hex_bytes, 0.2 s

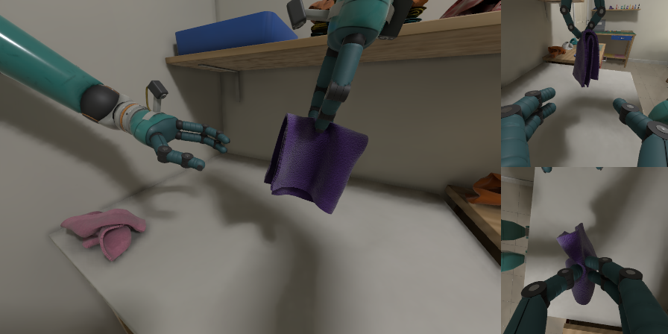R 105 37 252, -16 99 6, 27 -2 96, 4, tips 0 -11 145, 12 9 147, -12 12 147. L -74 101 292, 91 33 -23, -27 5 -96, 79, tips 0 49 145, 12 -48 147, -12 -48 146. Base. Head 26 24. Camera 1074, 0 41 91, 100 0 0

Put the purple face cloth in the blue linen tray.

7B67DE7AB7FE800950FFF80080080080080080080080080082780083281483E7D25E5800800800800800800800800800800800800800800
